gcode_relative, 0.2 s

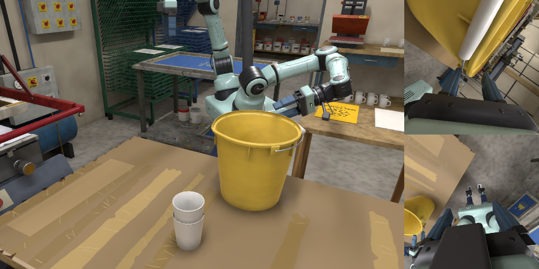R 297 20 498, 0 0 -100, 0 -100 0, 94. L 13 473 271, 88 -26 -41, 47 25 85, 49. Camera 589 1320 639, -30 -86 -42, -95 32 2

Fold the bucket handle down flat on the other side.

T2 G91 G1 X-1.9 Y-0.2 Z-7.0 A-0.2 B-2.2 C0.1 S48.5
